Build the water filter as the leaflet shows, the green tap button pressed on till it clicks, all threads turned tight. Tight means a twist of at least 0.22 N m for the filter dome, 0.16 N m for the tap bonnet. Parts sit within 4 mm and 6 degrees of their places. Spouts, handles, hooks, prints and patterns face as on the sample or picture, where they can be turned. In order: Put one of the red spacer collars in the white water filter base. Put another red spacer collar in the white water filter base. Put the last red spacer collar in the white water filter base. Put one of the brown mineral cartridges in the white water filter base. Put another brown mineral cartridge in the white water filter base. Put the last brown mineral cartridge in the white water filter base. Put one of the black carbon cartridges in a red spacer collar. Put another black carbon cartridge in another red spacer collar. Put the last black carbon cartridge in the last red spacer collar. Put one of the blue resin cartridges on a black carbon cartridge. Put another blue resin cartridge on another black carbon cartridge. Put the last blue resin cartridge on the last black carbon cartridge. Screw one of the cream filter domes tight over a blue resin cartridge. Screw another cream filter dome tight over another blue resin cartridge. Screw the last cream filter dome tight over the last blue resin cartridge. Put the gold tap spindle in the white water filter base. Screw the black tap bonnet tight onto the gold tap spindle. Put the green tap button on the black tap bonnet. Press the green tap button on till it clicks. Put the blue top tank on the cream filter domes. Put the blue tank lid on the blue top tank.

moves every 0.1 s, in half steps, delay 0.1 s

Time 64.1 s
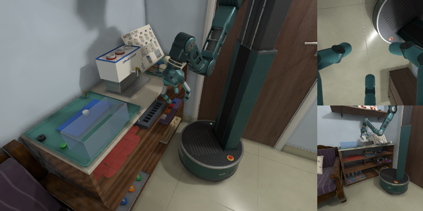C537 R516608412518598510588479543067t500459653i536521653m464521653e555590452

B509499421
B509499424
B509499428
B508499432
B507499438
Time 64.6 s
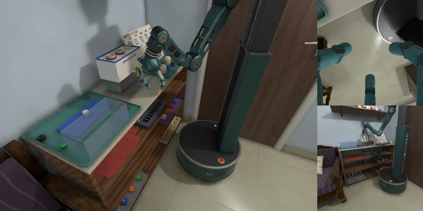C537 R493608441520598504596479517067t500459653i536521653m464521653e542590468

R502500500 B507499444
B506499450
B505499456
B504499463
B504499470
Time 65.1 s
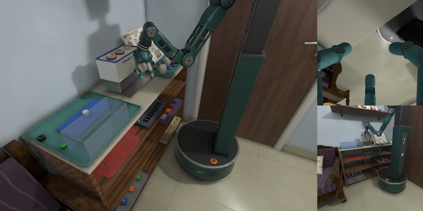C537 R483608465521598500598479497067t500459653i536521653m464521653e536590481

R500500498 B503499478
B502500485
R499498496 B500500492
R502498498
hold
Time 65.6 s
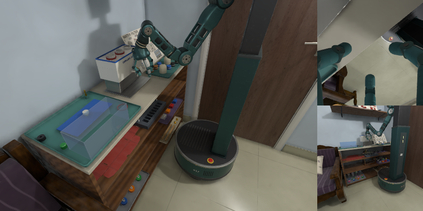C537 R480608474521598498597479490067t500459653i536521653m464521653e535590486

hold
hold
R491504489502498502500
R478510473505494505500
R462518452509490511500
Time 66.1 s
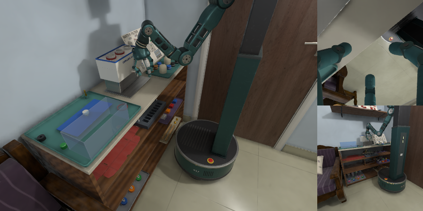C537 R480608473520598499597480490067t500459653i536521653m464521653e535589486

R452524440512488517500
R442526429512486519500
R440528425513484521500
R438530425511484521500
R436530428511484521500
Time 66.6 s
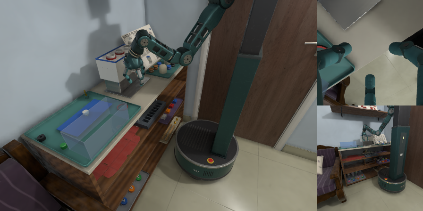C537 R467614457507599511600493500067t500459653i536521653m464521653e533586477

R429530434508484519500
R422530445506484517500
R419530462502486514500
R420528476497488510500
R442528489497492506500
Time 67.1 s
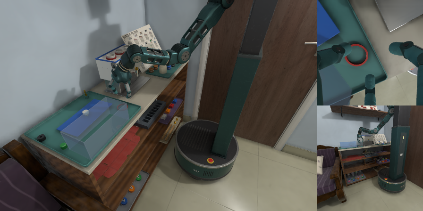C537 R447622442491598518599507514067t500459653i536521653m464521653e526577468

R467526496497496504500
R488518500
hold
hold
hold
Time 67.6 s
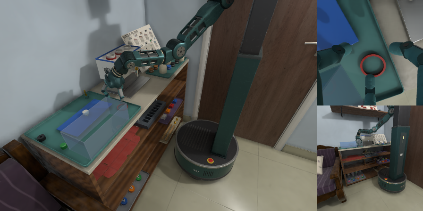C537 R439627440487598516598510518067t500459653i536521653m464521653e521572467

R502518504
R507536505
R507544505
R502536504
R500526502
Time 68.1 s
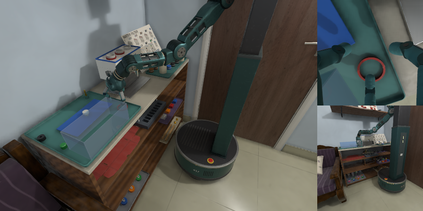C537 R440633441487598516598510518067t500459653i536521653m464521653e522573467

R500514498
R503506492
R506502483
R509500473
R512500466
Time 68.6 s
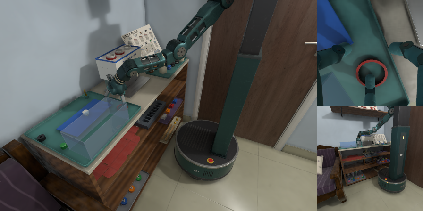C537 R440637440487598516598510518067t500459653i536521653m464521653e522572466

R510500470
R507500479
R504500487
hold
hold
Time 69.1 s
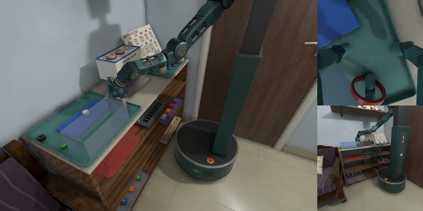C537 R443637433487598516598510518066t500459653i536521653m465520652e522570462

hold
R501484504
R503468506498500498500m498501500
R517466504489502491500m499500500
R532478498480502484500
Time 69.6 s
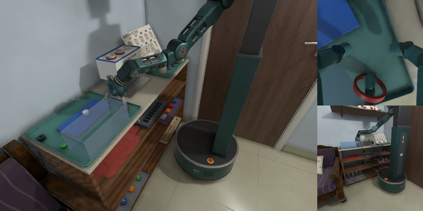C537 R443634434487598515598510518067t500459653i536521653m464521652e523572463

R531488490478498483500
R522496483482496484500
R510500487491496489500
hold
hold
